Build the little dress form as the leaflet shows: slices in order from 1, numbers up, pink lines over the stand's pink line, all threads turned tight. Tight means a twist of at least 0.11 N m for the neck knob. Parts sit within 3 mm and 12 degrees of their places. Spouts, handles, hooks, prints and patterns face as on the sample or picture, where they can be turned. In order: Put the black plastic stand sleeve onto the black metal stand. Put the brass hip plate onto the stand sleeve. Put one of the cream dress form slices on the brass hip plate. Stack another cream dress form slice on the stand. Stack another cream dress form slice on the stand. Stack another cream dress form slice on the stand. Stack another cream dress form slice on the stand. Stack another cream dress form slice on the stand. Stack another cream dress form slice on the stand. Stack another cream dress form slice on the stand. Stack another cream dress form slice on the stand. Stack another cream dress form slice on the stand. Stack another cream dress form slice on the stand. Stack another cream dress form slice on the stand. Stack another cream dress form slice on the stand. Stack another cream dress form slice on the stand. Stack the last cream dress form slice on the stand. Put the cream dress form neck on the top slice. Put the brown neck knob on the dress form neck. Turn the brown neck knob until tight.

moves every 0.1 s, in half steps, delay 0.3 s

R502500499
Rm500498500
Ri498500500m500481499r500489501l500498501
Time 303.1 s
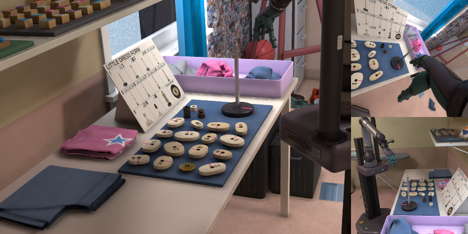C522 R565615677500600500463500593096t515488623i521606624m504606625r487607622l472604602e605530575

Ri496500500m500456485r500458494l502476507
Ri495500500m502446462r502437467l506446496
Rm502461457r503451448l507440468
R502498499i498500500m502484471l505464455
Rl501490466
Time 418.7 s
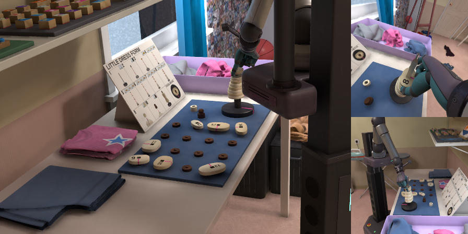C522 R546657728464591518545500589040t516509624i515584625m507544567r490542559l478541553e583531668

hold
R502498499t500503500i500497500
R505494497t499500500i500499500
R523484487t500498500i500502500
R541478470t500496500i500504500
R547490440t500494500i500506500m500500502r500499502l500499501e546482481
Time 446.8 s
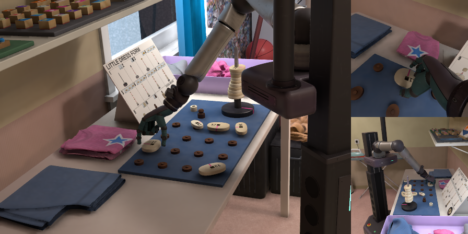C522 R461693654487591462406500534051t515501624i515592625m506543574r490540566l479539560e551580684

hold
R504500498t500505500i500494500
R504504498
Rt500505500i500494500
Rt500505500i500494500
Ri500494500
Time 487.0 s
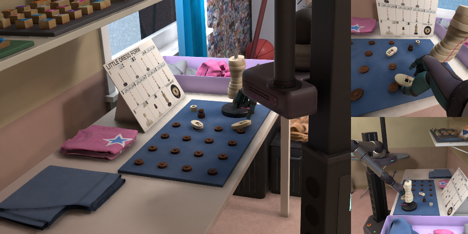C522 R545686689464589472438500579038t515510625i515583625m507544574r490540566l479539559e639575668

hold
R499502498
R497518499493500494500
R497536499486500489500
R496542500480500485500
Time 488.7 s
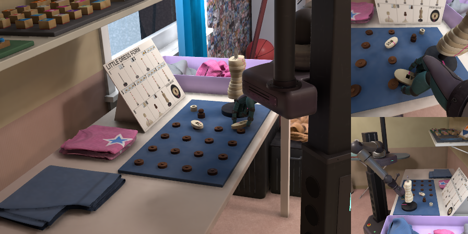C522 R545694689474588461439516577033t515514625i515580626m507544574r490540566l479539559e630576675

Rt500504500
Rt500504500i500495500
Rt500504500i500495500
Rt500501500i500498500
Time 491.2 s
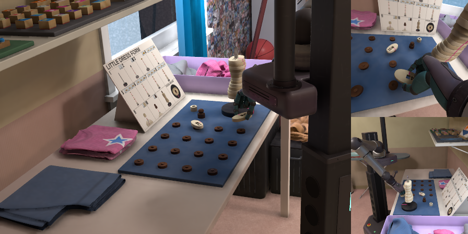C522 R545684689469591473438502578024t515520624i515574626m507544569r490541561l478540555e631567672

hold
hold
R499480498500506500500
R500460500500512500500
R503446501500524500500
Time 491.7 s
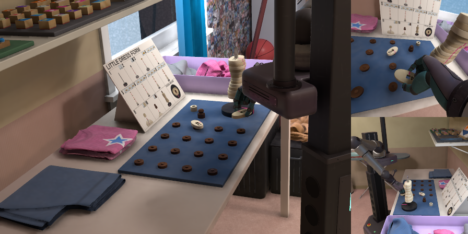C522 R545683689468591474437500578024t515520624i515574626m507544569r490541561l478540555e633567671

R504444503500534500500
R506446508500544500500
R507448510502548499500
R510450511502550499500
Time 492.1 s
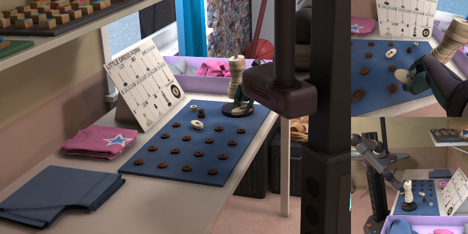C522 R545677689466591477444500583024t515520624i515574626m507544569r490541561l478540555e627556670

R510450511501552497500
R510450513499552498500
R509450514500550500500
R509450514500550500500
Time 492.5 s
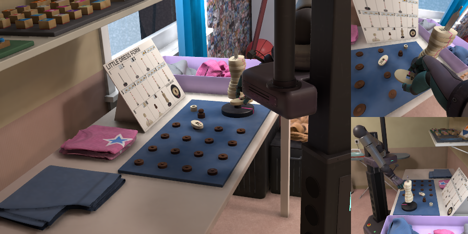C522 R546669692461591486467500594024t515520624i515574626m507544569r490541561l478540555e614543669

R509450514500550500500
R509450514500550500500
R507452514502550499500
R507452514502552499500
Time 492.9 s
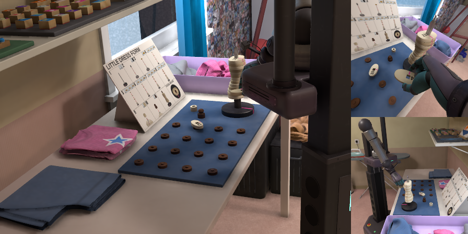C522 R547661695459591497495500600024t515520624i515574626m507544569r490541561l478540555e603533666

R507452514500552500500
R509450514500552500500
R509450514500550500500
R507450514500550500500
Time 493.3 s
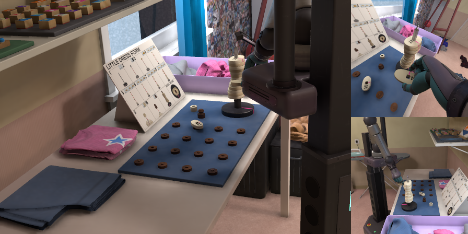C522 R548654698460591509523500597024t515520624i515574626m507544569r490541561l478540555e592524660

R508450516500550500500
R506450517500550500500
R507450514500552500500
R507450514500552500500
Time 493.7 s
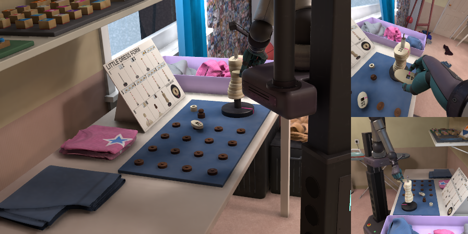C522 R550646701464591520549500587024t515520624i515574626m507544569r490541561l478540555e583517651

R507452514500552500500
R507452514498550501500
R507452514498550501500e495492485
R505452515497550499500e497496493
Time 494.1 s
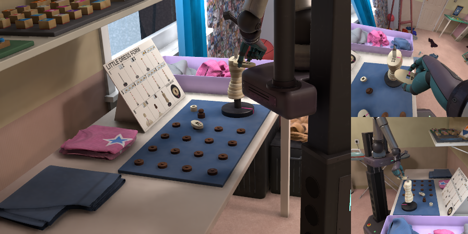C522 R551638704471591529571500570024t515520624i515574626m507544569r490541561l478540555e577513644

R505452515499552498500
R504454518500552500500
R502454519500552500500
R502454523498550501500
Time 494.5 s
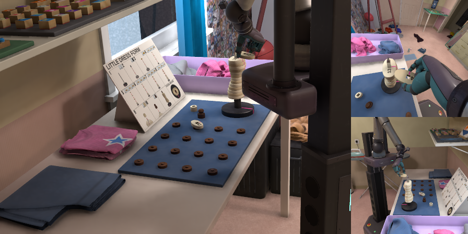C522 R552630707481591536588500548024t515520624i515574626m507544569r490541561l478540555e576511642

R499456527498550501500
R497460530500550500500
R492466535500550500500t499505499i501494499m500500499
R487474539500550500500
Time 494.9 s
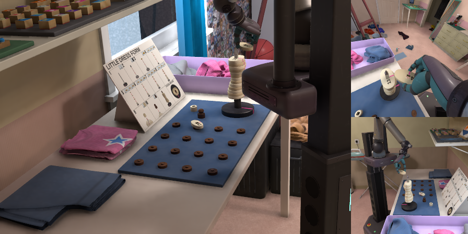C522 R552623711491591540598500521024t515520624i515574626m507544569r490541561l478540555e574512643

R485484543500550500500
R479496545500550500500
R477502546500550500500
R476508547500550500500
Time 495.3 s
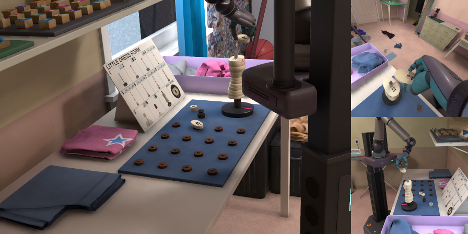C522 R551618717503592540600500494025t514519624i515573625m507544568r490541561l478540555e571517650

R478512543500550500500
R482522533502540499500
R490530520502530499500
R495524509t502506499
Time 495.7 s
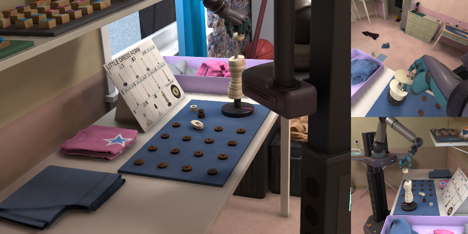C522 R547618725514592538594500466025t514519624i515573625m507544568r490541561l478540555e564526661

R499514503501508502500
R502504499
hold
hold
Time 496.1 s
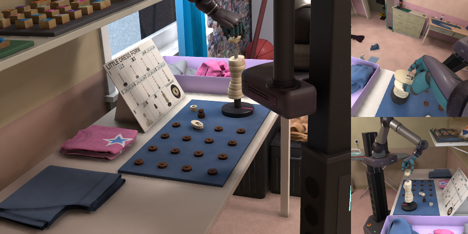C522 R545622728520591535587499451024t514519624i515573625m507544568r490541561l478540555e561532666

R502500499500500500500
hold
R504510498
R506522499
R506534499
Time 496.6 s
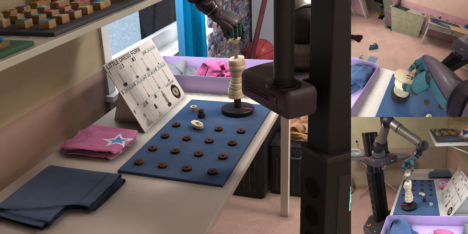C522 R545623728520592535587500451024t515519624i515573625m507544568r490541561l478540555e561532666

R504542500500502500500
R502552499
R501560497
R501560497
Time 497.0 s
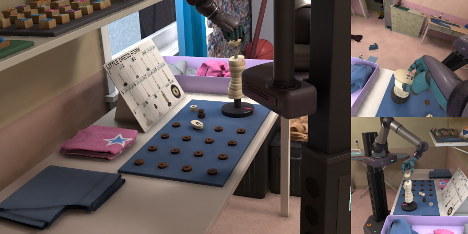C522 R546627728520592535587500451024t515519624i515573625m507544568r490541561l478540555e561535668

R504550498
R504532498
R504516498
hold
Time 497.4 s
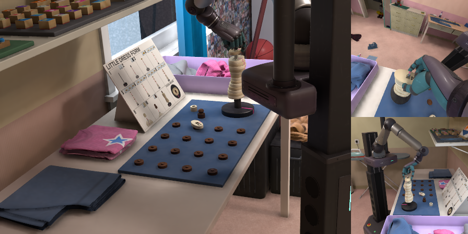C522 R546636728520592535587500450024t515519624i515573625m507544568r490541561l478540555e559539671

hold
hold
hold
hold
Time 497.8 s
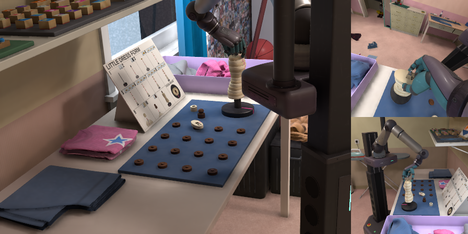C522 R546639728520591535587500450024t515519624i515573625m507544568r490541561l478540555e559540671

hold
R504498498
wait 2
R504496498t500503500i500498500
R501492497t500501500i500501500
R497478488500498500500t500498500i500502500
R489464476500496500500t500496500i500504500
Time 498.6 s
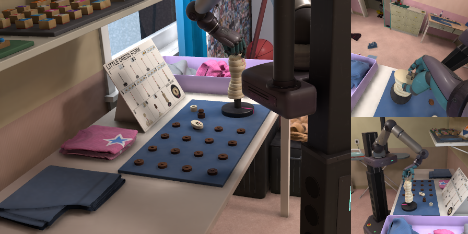C522 R546639728520592535587500450025t515519624i515573625m507544568r490541561l478540555e559540671

R475466452500486500500t500492500i500508500m500500502r500500501l500500501
R462480429500474500500t500494500m500500504r500500502l500499502
R452514412500464500500i500504500m500500505l501499503
R447544406500458500500r500500502
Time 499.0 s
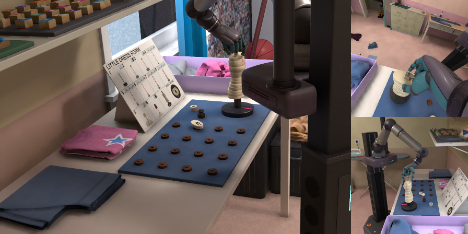C522 R544635725520591535588500452032t515514624i515578626m507544568r490541561l478540555e559537669

R443570412500456500500r500500502
R439586423500454500500m499500501r500500502l500500502
R437596437500454500500r500500502
R433604447500454500500
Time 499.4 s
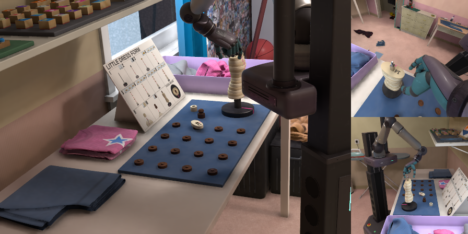C522 R536639711512591539596500472037t515511624i515582626m507544573r490541564l479539558e556532664

R433606456499454503500
R431608462499454503500
R431608466499454503500
R430608469500454500500
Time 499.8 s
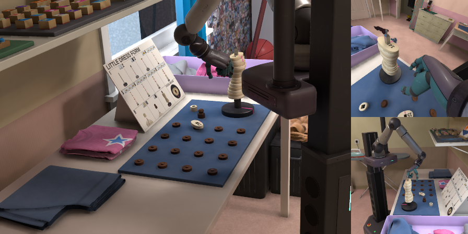C522 R525656702502591541600499497037t515511624i515582626m506544574r490541566l479539560e546539665

R428608470500454500500
R432606472500456500500
R442592476501462502500
R456572481501470502500
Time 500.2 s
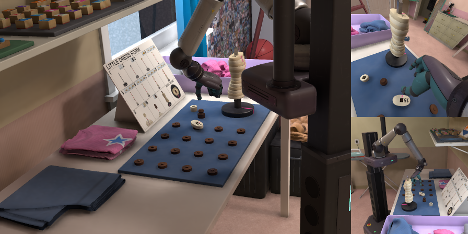C522 R513673697492591539598500522037t515511624i515582626m506544574r490541566l479539560e534551666

R472544487501480502500
hold
hold
hold
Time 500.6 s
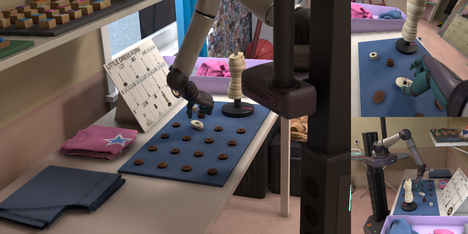C522 R504686694484591537592500540037t515511624i515582626m506544574r490541566l479539560e526562664

hold
R502518499t500505500i500495500
R500534500
R500542500t500505500i500495500
R501534497t500504500i500495500
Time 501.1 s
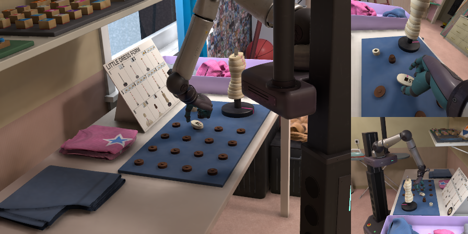C522 R504687693483591537591500541037t515511624i515582626m506544574r490541566l479539560e526563664

R502520499t500504500i500495500
Rt500504500i500494500
Rt500504500i500494500
Rt500504500i500494500
